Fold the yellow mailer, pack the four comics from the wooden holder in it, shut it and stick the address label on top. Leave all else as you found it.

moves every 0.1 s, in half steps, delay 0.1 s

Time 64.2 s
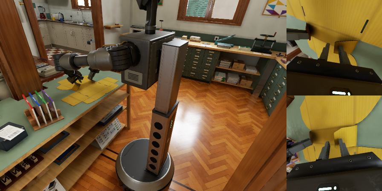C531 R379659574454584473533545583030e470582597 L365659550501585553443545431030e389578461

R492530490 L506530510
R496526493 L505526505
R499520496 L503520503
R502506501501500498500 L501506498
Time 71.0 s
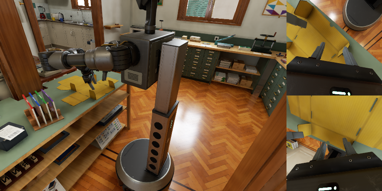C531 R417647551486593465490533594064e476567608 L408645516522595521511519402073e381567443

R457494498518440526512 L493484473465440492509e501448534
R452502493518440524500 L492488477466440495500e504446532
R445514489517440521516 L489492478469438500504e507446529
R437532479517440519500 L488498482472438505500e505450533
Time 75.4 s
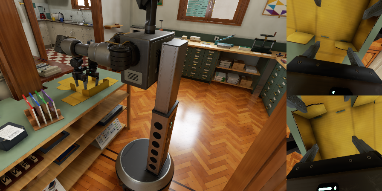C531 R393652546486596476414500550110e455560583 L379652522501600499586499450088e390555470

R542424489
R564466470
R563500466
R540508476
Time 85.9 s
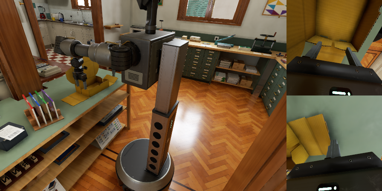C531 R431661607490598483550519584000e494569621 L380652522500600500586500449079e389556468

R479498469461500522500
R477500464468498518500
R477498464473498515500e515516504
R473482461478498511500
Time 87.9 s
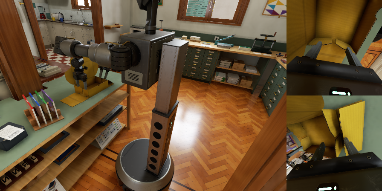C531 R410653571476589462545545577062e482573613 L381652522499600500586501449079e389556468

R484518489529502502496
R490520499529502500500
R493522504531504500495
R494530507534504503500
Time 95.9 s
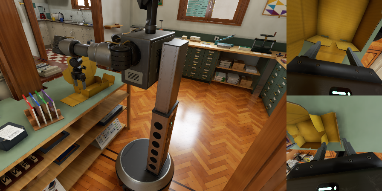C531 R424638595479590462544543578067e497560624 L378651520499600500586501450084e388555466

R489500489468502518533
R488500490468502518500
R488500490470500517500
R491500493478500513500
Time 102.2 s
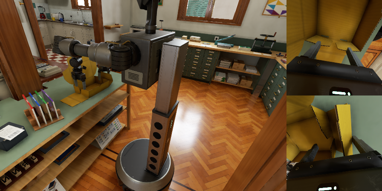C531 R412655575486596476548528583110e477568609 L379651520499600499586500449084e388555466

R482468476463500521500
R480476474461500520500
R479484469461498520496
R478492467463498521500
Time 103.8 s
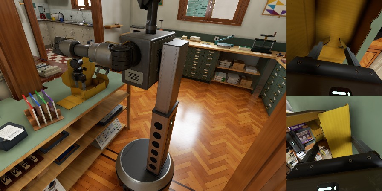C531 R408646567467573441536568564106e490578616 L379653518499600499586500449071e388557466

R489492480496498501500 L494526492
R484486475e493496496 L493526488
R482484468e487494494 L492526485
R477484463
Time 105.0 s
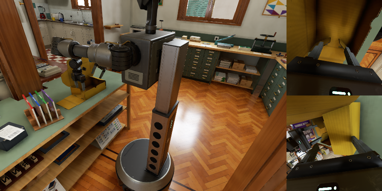C531 R403641558467572440535569564106e485576613 L379653518500600501586501449069e387557463

R522520548
R522524548
R521526545
R517534542498500501500e525508513
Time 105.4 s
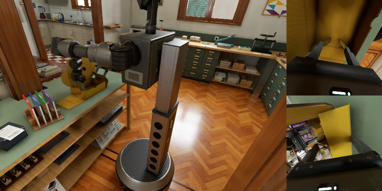C531 R407644566467572439535569563106e490577617 L379653518500600501586501449069e387557463

R516542533496500501500
R506542516495500503500
R496534501
R490520493498500501500
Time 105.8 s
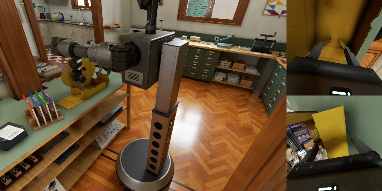C531 R410651570466570437533572561106e493581617 L379653518499600501586501449069e386557463

R491510493
hold
hold
hold
L495532488
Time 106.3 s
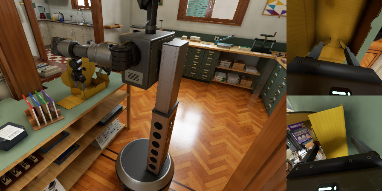C531 R409652570465569437533572561106e492581617 L379653518499600501586501449069e387557463

L495536488498500499505
hold
hold
hold
hold
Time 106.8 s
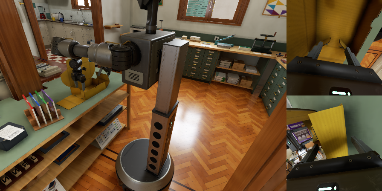C531 R410652570465569437533572561106e492581617 L379653518499600501586501449072e386557463

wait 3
R485506486 L498538493497500497508
R477506471 L501538496
R473500463 L502538499
R476492468
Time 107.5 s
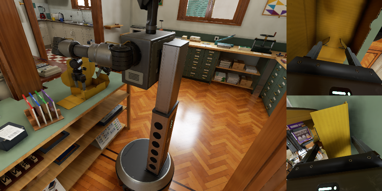C531 R407652565465569437533572561106e490582615 L379653519499600501586501449078e387557464

R478486473 L497536489498498499500
R480484474 L497536489
R480486474
R480488474500500500497
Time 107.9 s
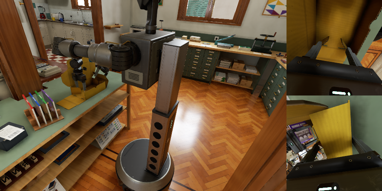C531 R404649561465570437533572561106e487582613 L379653519499600500586501449079e387557465

R482494474
R482498476498500499500
R486502484
hold
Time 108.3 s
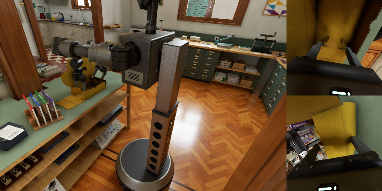C531 R402647557465569437533572561103e485582612 L379653519500600500586501449079e387557465

hold
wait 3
R496510501500500500487 L495530488
R498516506500500500471 L495524486
R500522508505500495500 L494520484
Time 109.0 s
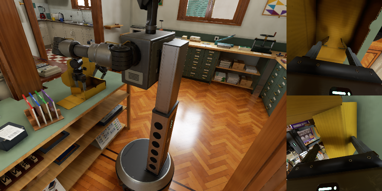C531 R402648557465569437533572561103e485582612 L379653519500600500586501449079e387557464

R500520508510500494500 L493518481
R497512503508500494500
hold
hold
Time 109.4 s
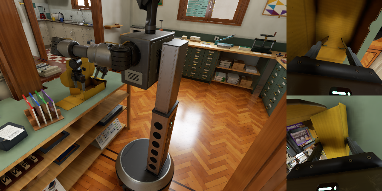C531 R403651559468574441536567565078e484581611 L378653517500600500586500449080e387556463

hold
hold
hold
R498502499500500500500
hold
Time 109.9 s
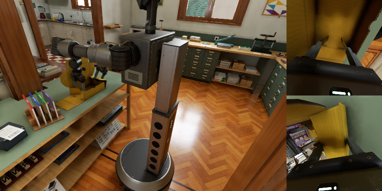C531 R403651559468575441536567565078e484581611 L378653517500600499586500449080e387556463

hold
hold
R498500499500500500500
hold
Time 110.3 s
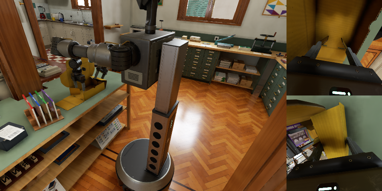C531 R403652559469576442536566566076e484581611 L378653517500600499586500449080e387556463

hold
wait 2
R498502499500500500500
hold
R498500499
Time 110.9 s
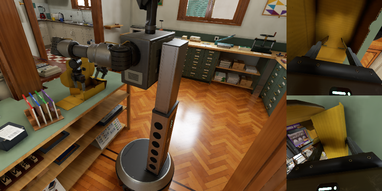C531 R404652560469576443537565567076e484581611 L378653517500600499586500449080e387556463

hold
R498498499500500500530 L501516498502500501494
L499516496
L495516488500500500487
L491514481
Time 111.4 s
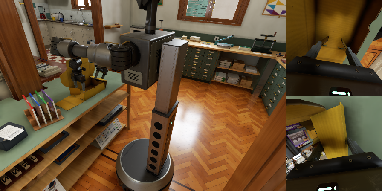C531 R404652559469576443537565567092e484581611 L378653516500600499586500449067e386556462

L491514481502500501496
L487514473
R498502501498500499500 L483514470
R500494506490498506500 L485520473
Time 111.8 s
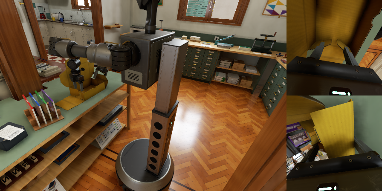C531 R404652560469576443537565567106e484581611 L376652513499600500586501449062e385556459

R503482519483498508500 L491530481
R506482524485498508500 L494534490
hold
R497500503498500501500 L498534493
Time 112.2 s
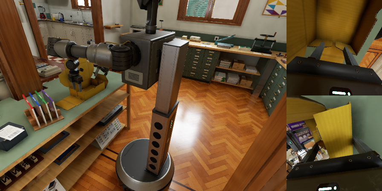C531 R405649563466570437532572561106e488582614 L375652511498600500586502449061e384556457

hold
hold
hold
hold
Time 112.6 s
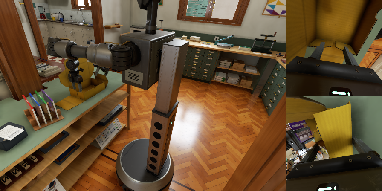C531 R405649563466569437533572561106e488582614 L375652511498600501586502449061e384556457

R493506502
R491506502
hold
hold
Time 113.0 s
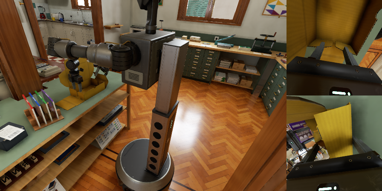C531 R405649563466569437533572561106e488582614 L375652511498600501586502449061e384556457

hold
R492496492 L500532494499500496506
R488492484 L502532494
R484486475
R481486472
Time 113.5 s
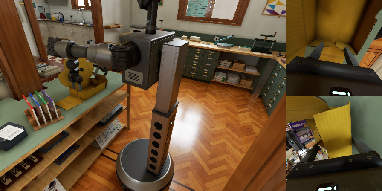C531 R404647560466570437533572561106e487582613 L375652511499600501586501449065e384556457

R479488471
R481492472499500498488
R486500484
R493508494500500500477
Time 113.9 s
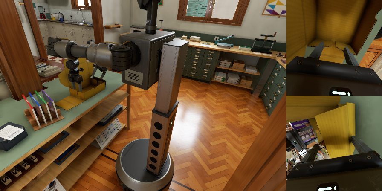C531 R401645556466570437533572561106e484581611 L375652511499600500586501449065e384556457

R497514503500500500500
R498516506500500500467
R496514505
R496512505
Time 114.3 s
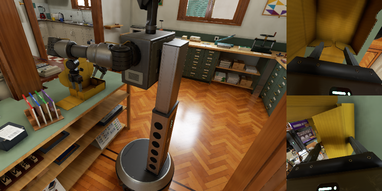C531 R402647556466570437533572561077e485582611 L375652511499600500586501449065e384556457

R495512503
R494514500501500498500
R493518496503500497500
R493522496507500496496
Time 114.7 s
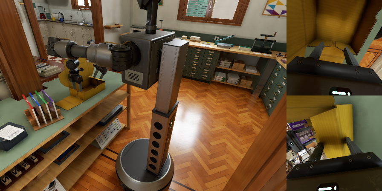C531 R402649557466570437534571562073e484583611 L375652512499600500586501449065e384556457

R493522496512500493500
R494518498517500490494
R492512498520500487500
R492510498522500487500
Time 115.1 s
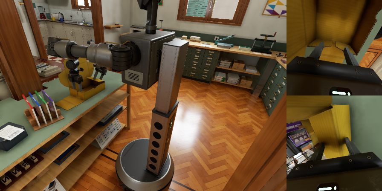C531 R402652556470578445537563568067e480581608 L375652512499600500586501449065e384556457

R492510498524500488500e466468480
R492512498527500491496
R494512500529502493500
R492510498526502495500
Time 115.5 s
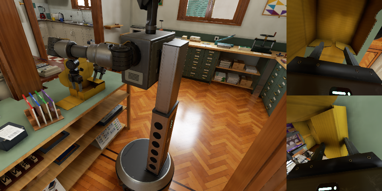C531 R401653556475588459541548578063e474576604 L375652512499600501586501449065e384556457

R494508500518500495500
hold
hold
hold
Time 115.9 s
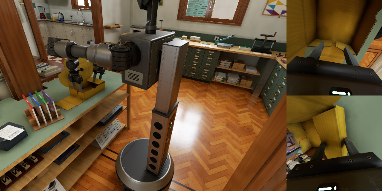C531 R401654556476591466541541581063e471574602 L375652512499600501586501449065e384556457

R494510500510502501497
R491518502520502501500
R490522499529502502500
R491524502531502502500
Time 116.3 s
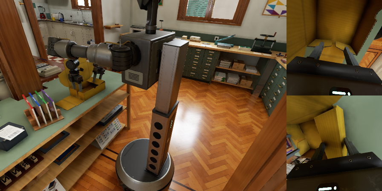C531 R401656556475594476542533585060e469573600 L375652512499600500586501449065e384556457

R491530504534504505493
R492538508537506510490
R492542508540508513488
R494542513539508515477
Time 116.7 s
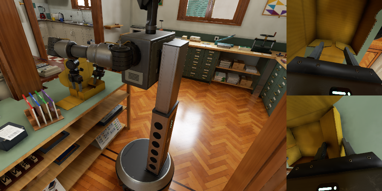C531 R400660558469595499544515589041e465574595 L375652512499600500586501449065e384556457

R492536512535508516500e483518470
R493530510528506518479e489516478
R496524515521506514500e497516489
R497520512510502507500e504520499
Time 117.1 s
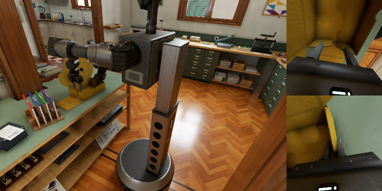C531 R401664561459589521547501588012e463576591 L375652512499600500586501449066e384556458

R496516507e510524503
R496516507e511524505
R496518505
R496520505
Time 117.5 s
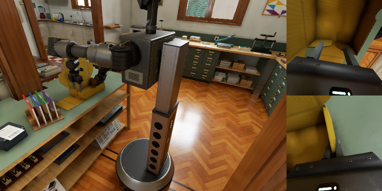C531 R401664561458588522547500588011e464579591 L375652512499600501586501450066e384556457

R496528505501502498500
R496534505
R497540503
R497542503
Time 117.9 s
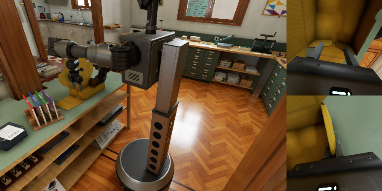C531 R401666561458588523548500588010e464581591 L375652512499600501586501450066e384556458

R497546503
R496546505
hold
hold
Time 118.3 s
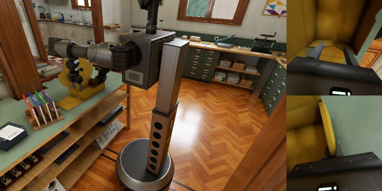C531 R401668561460589522548500588010e464582590 L375652512499600501586501450065e384556458

hold
hold
hold
hold
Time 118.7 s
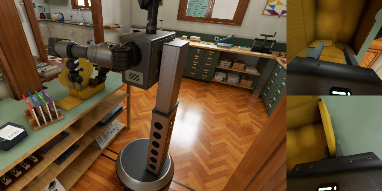C531 R401668561461590522548500588010e464582590 L375652511499600501586501450065e384556458

hold
R494528507 L500508492499476498500
R492520506 L501484488499452498495
R494510507 L499468481500434500500
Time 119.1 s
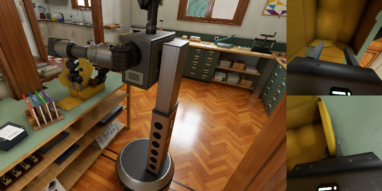C531 R401668561462590521548500588010e464582590 L376652510500600500592500461067e384557456

R493502509 L495454472500430500482e488472459
R501500519e509494513 L493464457500430500500e487470449
R508502529 L489476443500430500488e486466444
R515504537 L484494437500430500500e487480442
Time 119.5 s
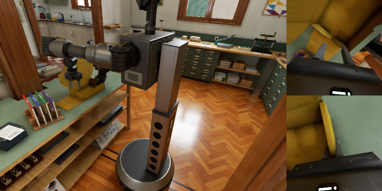C531 R401667564460589522548500588010e465580593 L375644503499600500600501506037e381551447

R518506534 L482508439500430500488
R519506536 L478526446501432498500
R519506536 L474538451499432498489
R518506538 L472546453499432498500
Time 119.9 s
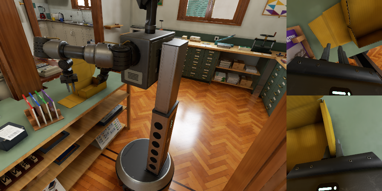C531 R405667569460589522548500588010e469580598 L371648492500600500587500549013e379554437

R517506536 L471546455500432500487
R513506527 L472548453499432502500
R508508515 L473546455499436502500
R502516507 L478534467500452500500
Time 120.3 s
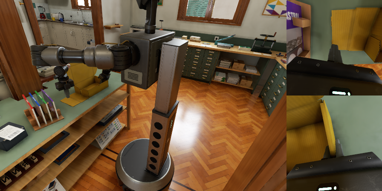C531 R407667574460589522548500588010e472580602 L366656483500600499558500581000e379561431

R501526504 L488518482500472500500
R501530504 L495506495e499500498
R499530502e501514496 Le498496499
Re499512496
